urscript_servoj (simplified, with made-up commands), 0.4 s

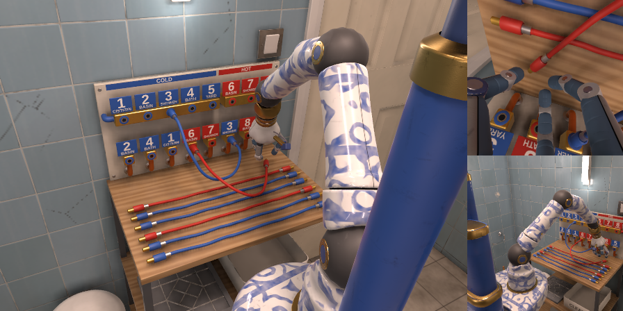R joints 30 39 14 93 -27 33 -68, 602 -219 59, 27 -19 -94, 38 92 -8, 28, tips 0 -40 146, 12 6 147, -11 6 147. Torso joints 461. Base. Camera -172 389 675, 70 -46 -54, -52 -85 4
servoj([0.5246, 0.6860, 0.2524, 1.6187, -0.4643, 0.5743, -1.1865])
rq_move(205)
set_thumb([0.000, -0.040, 0.146])
set_index([0.012, 0.006, 0.147])
set_middle([-0.011, 0.006, 0.147])
set_torso([0.461])
set_base([0.000, 0.000, 0.0000])

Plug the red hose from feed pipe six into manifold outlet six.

servoj([0.5165, 0.7713, 0.2313, 1.5971, -0.4737, 0.5503, -1.1774])
rq_move(232)
set_thumb([0.000, -0.033, 0.146])
set_index([0.004, 0.002, 0.146])
set_middle([-0.004, 0.002, 0.146])
set_base([0.000, 0.000, 0.0003])
